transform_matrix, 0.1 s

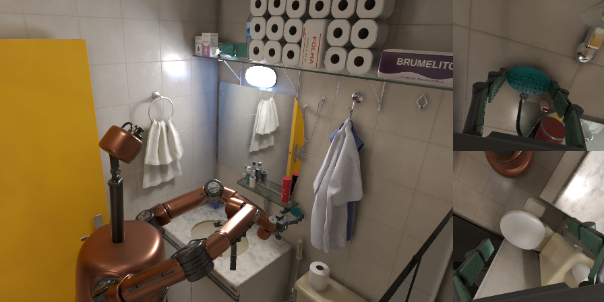R 506 64 287, 0 0 -100, 0 100 0, 138. L 861 510 255, 71 70 0, -70 71 0, 84. Camera 497 -1073 1258, -3 93 -37, 100 4 3
right matrix: -1.000 -0.001 -0.002 0.506 -0.001 1.000 0.000 0.064 0.002 0.000 -1.000 0.287; gripper: 0.138
left matrix: 0.000 -0.702 0.713 0.861 -0.002 0.713 0.702 0.510 -1.000 -0.001 -0.002 0.255; gripper: 0.084

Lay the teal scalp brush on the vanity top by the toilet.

right matrix: -1.000 -0.001 -0.001 0.506 -0.001 1.000 0.000 0.063 0.001 0.000 -1.000 0.287
left matrix: 0.001 -0.704 0.710 0.847 -0.001 0.710 0.704 0.496 -1.000 -0.002 0.000 0.260; gripper: 0.075
